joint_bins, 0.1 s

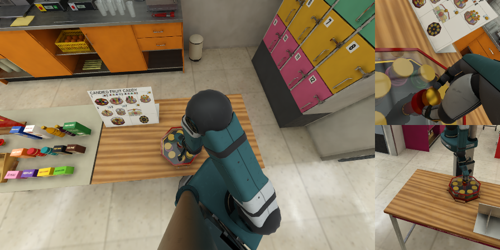R joints -78 46 137 -40 0, 130 397 128, 0 0 -100, 21 98 0, 21, tips 13 22 125, 16 71 126, 6 45 70. Torso joints 819. Base. Head 40 66. Camera -14 211 927, 31 26 -91, 64 -77 0

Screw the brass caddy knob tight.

128 128 128 128 128 37 124 131 128 132 125 128 128 128 128 128 128 128 128 128 128
